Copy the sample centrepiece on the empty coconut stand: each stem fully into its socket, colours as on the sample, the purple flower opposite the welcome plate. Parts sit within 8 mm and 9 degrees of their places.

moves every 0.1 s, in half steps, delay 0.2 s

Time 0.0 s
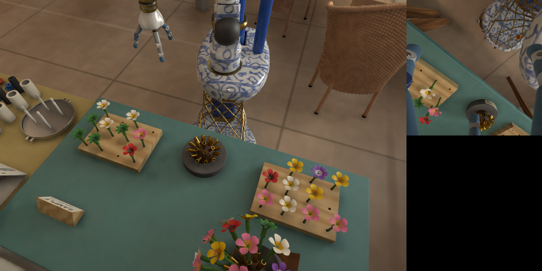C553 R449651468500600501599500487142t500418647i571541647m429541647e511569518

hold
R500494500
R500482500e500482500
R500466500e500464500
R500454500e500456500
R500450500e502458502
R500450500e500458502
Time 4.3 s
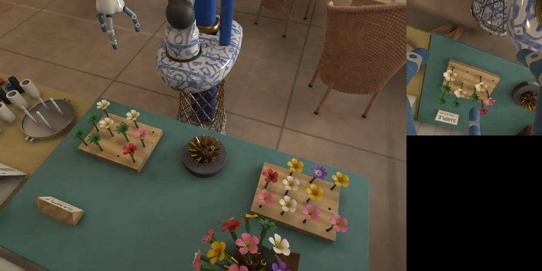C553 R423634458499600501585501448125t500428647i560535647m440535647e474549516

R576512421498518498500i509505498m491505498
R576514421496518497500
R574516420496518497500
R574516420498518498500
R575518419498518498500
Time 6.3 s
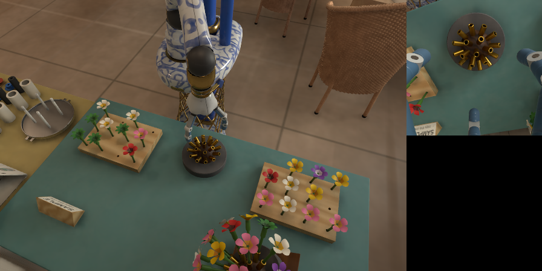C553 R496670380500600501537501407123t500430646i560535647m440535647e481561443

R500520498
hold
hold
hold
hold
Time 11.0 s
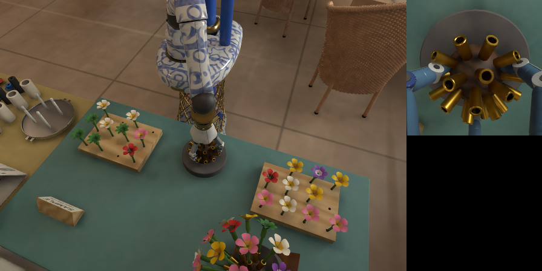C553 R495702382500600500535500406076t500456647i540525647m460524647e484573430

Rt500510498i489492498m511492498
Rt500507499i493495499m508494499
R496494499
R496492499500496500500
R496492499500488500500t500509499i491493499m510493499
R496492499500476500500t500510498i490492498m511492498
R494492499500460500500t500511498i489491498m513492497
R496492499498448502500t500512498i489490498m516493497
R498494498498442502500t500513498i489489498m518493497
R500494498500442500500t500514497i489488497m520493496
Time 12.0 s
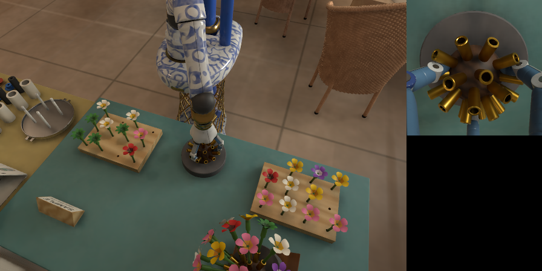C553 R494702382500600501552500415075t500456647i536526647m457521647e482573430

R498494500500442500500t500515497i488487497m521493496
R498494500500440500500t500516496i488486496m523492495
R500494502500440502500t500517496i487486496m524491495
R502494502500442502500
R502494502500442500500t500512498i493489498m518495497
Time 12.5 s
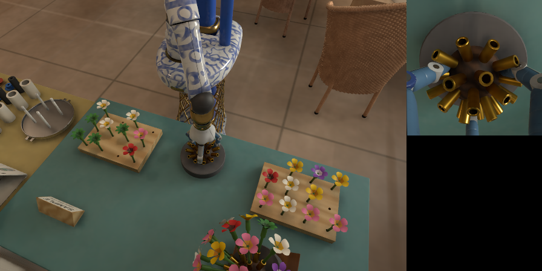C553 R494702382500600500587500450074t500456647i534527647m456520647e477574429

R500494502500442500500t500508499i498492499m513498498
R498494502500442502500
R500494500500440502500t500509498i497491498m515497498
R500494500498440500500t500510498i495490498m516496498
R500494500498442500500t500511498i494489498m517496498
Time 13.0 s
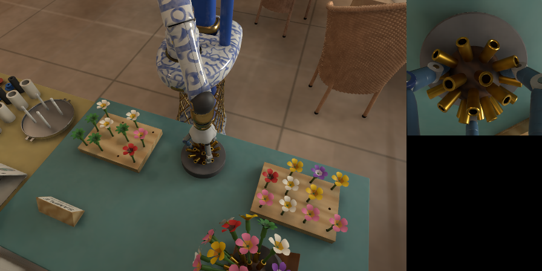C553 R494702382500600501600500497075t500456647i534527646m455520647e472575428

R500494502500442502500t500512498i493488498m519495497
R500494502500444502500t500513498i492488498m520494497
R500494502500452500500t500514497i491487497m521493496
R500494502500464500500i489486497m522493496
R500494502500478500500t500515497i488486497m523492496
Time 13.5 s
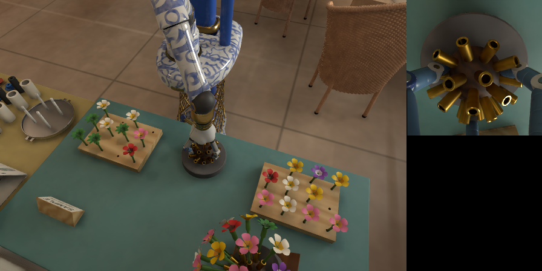C553 R495702382500600500590500544075t500457647i534527646m456520647e467576427

Rt500516496i487485496m524491495
Rt500517496i485485496m525490495
Rt500515497i488486497m522492496
Rt500512498i490490498m519493497
R500498500500506500500t500505499i497494499m512497499
R500500500500514500500t500502499i500496499m508499499
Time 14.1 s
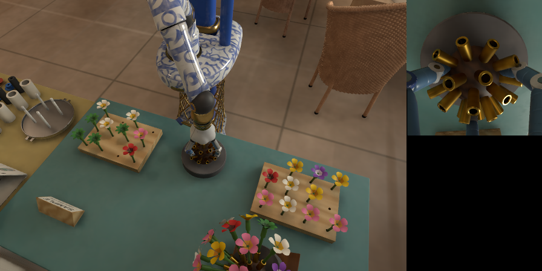C553 R495702382500600500584500554074t500457647i535527646m456521647e467576427

Rt500492500i508501500m498504500
R497500504t500485500i513504500m490507500
R497500504500502500500t500477499i520509500m483511499
Rt500473498i524511499m478514498
Rt500479497i514507499m485509498
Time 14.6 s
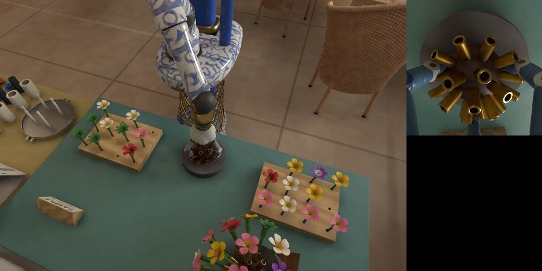C553 R495702382500600500588500548098t500442647i549529647m451528647e467576427

Rt500495500i503502500m496502500
Rt500505501i496498500m503498501
Rt500508502
Rt500505501
hold
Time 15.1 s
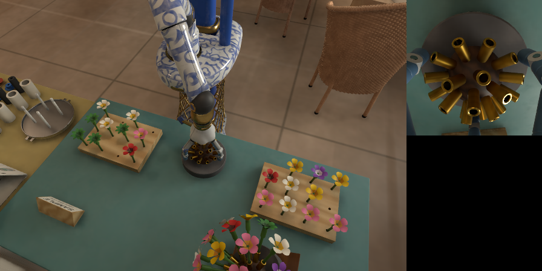C553 R495702382500600500588500548120t500431646i559533646m441534647e467576427

hold
R500484502t500498500i502502500m498501500
R500462502
R500432502t500498500
R498410502t500503500i497498500m502499500
R489402502500502500500t500509500i491495500m507496500
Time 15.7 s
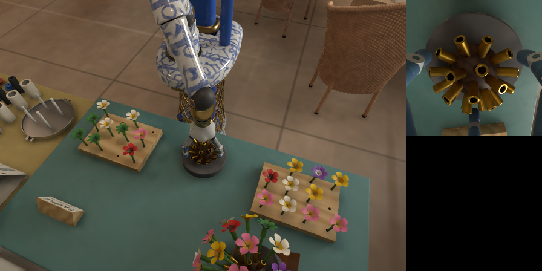C553 R495694382500600500588500548123t500431647i560535646m440535647e466572431

R475404503500504500500t500513500i489493500m510494500
R452414505502508500500i489493500m510494500
R429430507502514500500i489493500m510494500
R411446507502518500500t500503500i489494500m510494500
R405458508502518500500t500504500i489494500m510494500
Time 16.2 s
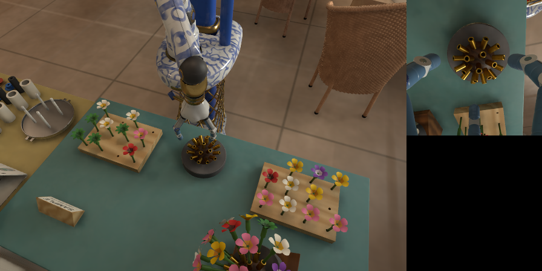C553 R485670383500600499591501542095t500444647i546527646m452528647e461560446

R401468508500520500500t500507500i491495500m510494500
R399474507500520500500t500508500i496498500m505497500
R397480509502520500500t500509500i497498500m504498500
R397486509502520500500t500511500m504498500
R397490507500520500500t500502499i494497499m506497499
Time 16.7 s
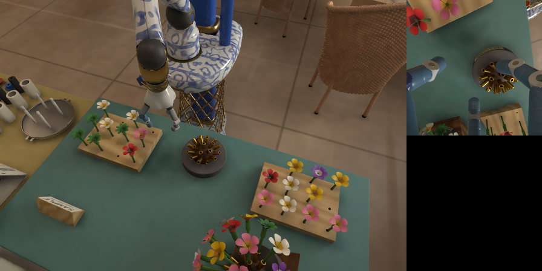C553 R458662385500600500597500525072t500453647i536521646m463521647e454556455

R397494507500522502500t500501500i499499500m502499500
R397498509500522502500t500502500i499500500m501499500
R397500509500520502500t500507499i496498499m505497499
R397504509500520500500t500502500i501501500m499500500
R397508509500520500500t500501500m499501500
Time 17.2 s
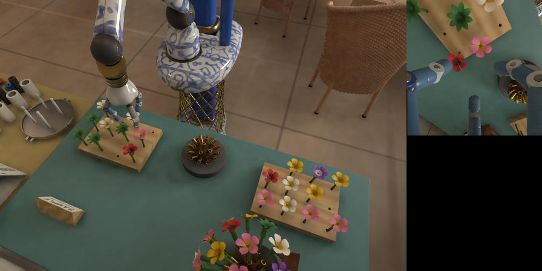C553 R430661387500600500600500505061t500460646i532519646m467519646e446558457

R397512509500520502500
R398516509500520502500
R399522507500520502500
R399526507500520502500
R403534508500520500500
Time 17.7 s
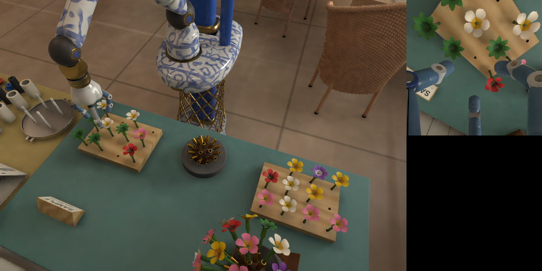C553 R403664390500600500599500487062t500461646i533520646m467520646e435564455

R407542509500520500500
R420554505500516502500
R436560504500512502500
R463550501500508502500
R484536501
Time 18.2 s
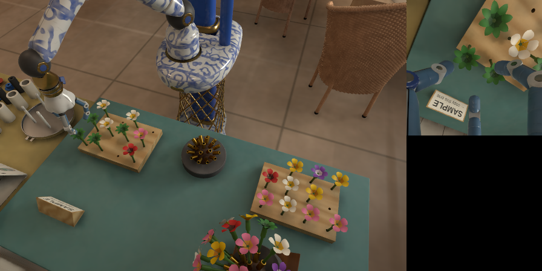C553 R380677391501600501596499471062t500461646i533520646m467520646e422577450

R496518501
R500506500
hold
hold
hold
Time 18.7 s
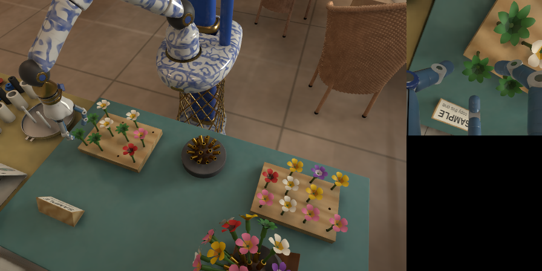C553 R378682392500600500595500470062t500461646i533520646m467520646e420580449

hold
R504512501
R506526501
R504536501
R502540500t500502500i498499500m502499500
R500538500t500508500i494496500m507496500
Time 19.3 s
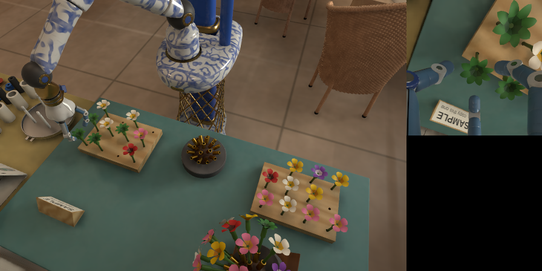C553 R379686392500600500595500469062t500461646i533520646m467520646e419581448

R500532500t500512500i490494500m510494500
R500524500t500512500i491494500m510494500
R500516500t500512500i490494500m510494500
R500510500t500512500i490494500m510494500
R500506500t500512500i490495500m510494500
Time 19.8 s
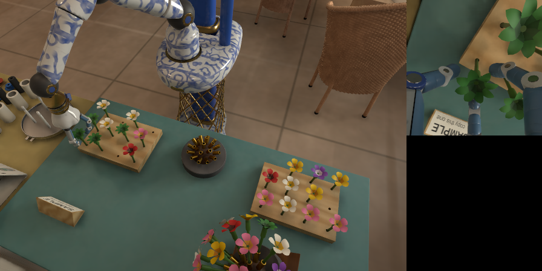C553 R379694392500600500595500470039t500474646i524514646m476514646e417585446

Rt500505500i490495500m509495500
Rt500505500i496498500m505497500
R500500500t500505500i501500500m501500500
Rt500502499i496498498m504498498
Rt500504497i490495495m509495495
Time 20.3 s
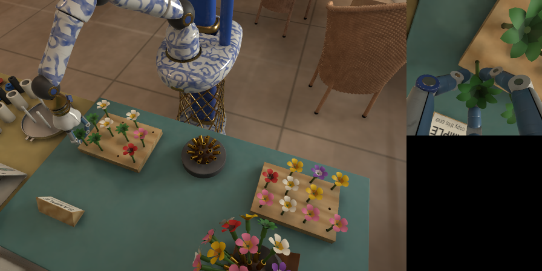C553 R379696392500600500595500470015t500486647i515508647m486508647e417585446

Rt500506496i485492493m513492493
Rt500507496i485493493m512494494
Rm510496495
Ri487494494
hold
Rt500504498m511497495
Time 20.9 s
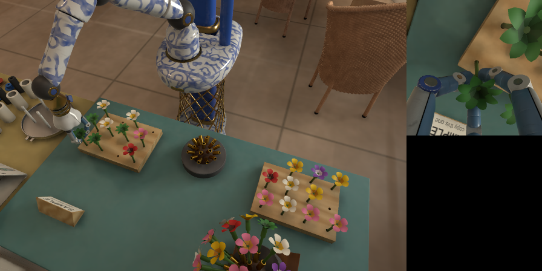C553 R379696392501600501595500470009t500490644i514507646m490505645e417586446

R500496500i487494493
R500486500
R500472500
R500448500
R502424500i486495493
R509406498500500498500
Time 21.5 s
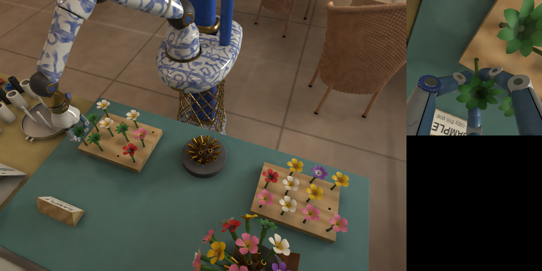C553 R379690392500600500595500470008t500490644i513506646m490505645e419582448

R517402495501502494500t500503499m511498495
R530406491503502486500
R545414486506502479500
R559430481507504473500i486496493m512499495
R572450477508504469500
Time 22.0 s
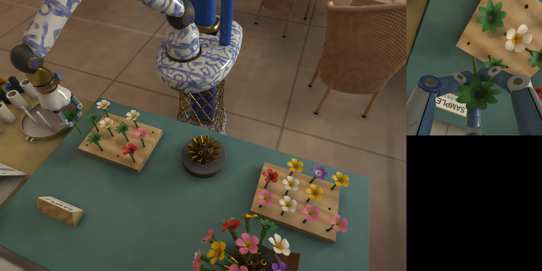C553 R385665390508600502594493468008t500490644i513506646m490505645e424574452

R578472476511504465500t500502499
R580488475511504465500i485497493
R581502473511504465500
R582514475511504465500
R582524475511504465500
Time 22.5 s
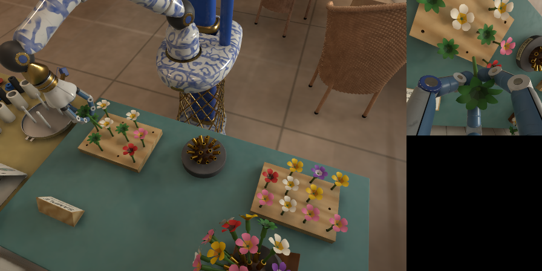C553 R406657383536593509588469463008t500490644i513506646m490505645e423579446

R580530477511506465500m512499495
R580538477510504467500
R579544478510504469500t501501500
R581548479510504469500t501501500
R581552481510504471500t501501500m512500495
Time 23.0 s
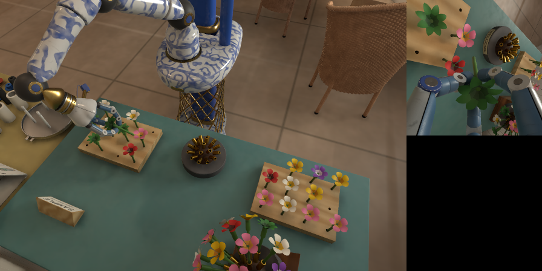C553 R429666377562577516574450455008t500490644i513506646m490505645e421590438

R579556482507504473500
R578558484507504473500t501502499
R574560488508502477500t501502499
R567558492505502483500
R551542498502502488500t501501500i484497493
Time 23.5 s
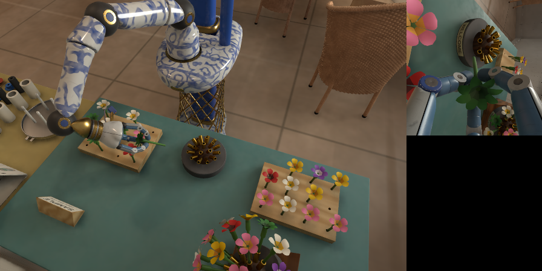C553 R450680373579558520559438448008t500490645i513506646m490505645e420605430

R532524502501502494500t501501500
R516510501t501501500
R506502501500500500500t501501499
Rt501501499
R498500500t501501499
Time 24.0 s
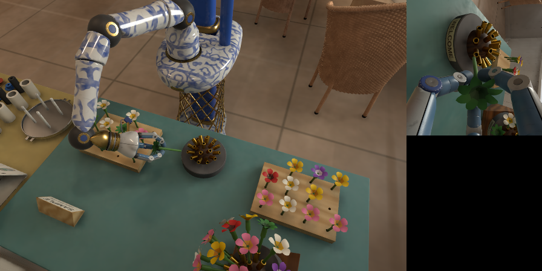C553 R459686373582553520555435447008t500490645i513507646m490505645e421609428

Rt501501500
Rt501501500
R504502503499502496500t501501500
R509506506499504494500t501501499i484497492
R509508506500504492500t501501499
R509506504500504492500t501501499
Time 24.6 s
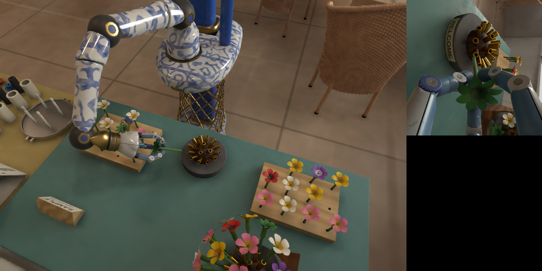C553 R460687373584551518552434447008t500490645i513507646m490505645e420610429

R511508504t501501500
R514508503t501501500
R514508501t501501500
R515508499t501501500
R515508499t501501499
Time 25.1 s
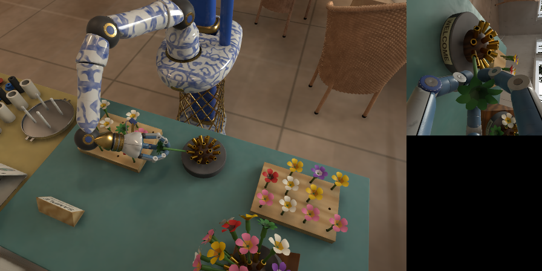C553 R463689374586548517549432446008t500490645i513506645m490505645e419611429

R515510499t501501499
R518512503t501501499
R519512508t501501500
R519512508t501501500
R515510505t501501500
